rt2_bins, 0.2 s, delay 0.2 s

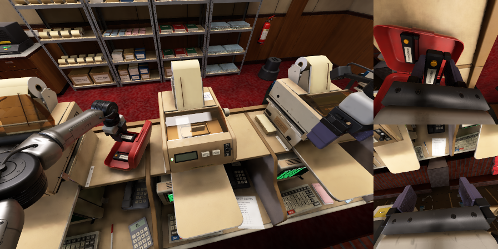R 352 -380 404, 0 0 -100, 0 -100 0, 94. L 704 232 98, 0 0 -100, 93 -37 0, 43. Base. Camera 237 -15 649, 65 -13 -75, -19 -98 0

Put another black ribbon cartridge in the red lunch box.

0 128 128 128 128 128 128 0 128 128 108 129 126 128 149 128 128 128
